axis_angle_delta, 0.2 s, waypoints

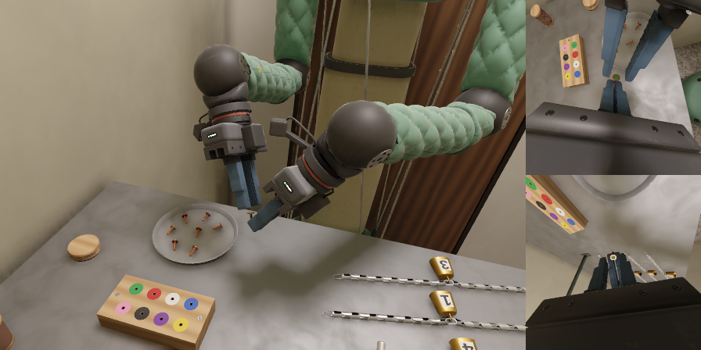R 628 -232 132, 51 35 -79, -85 38 -37, 21. L 649 -211 108, 8 -60 -80, -85 38 -37, 3. Camera 1045 -149 479, -81 -12 -57, -19 98 5

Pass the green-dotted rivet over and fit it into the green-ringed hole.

right position: 0.4 0.3 -0.8; rotation: 0.46 0.89 -0.02 0.6
left position: 0.1 0.0 0.0; rotation: 0.31 -0.86 -0.41 0.3; gripper: 0.0
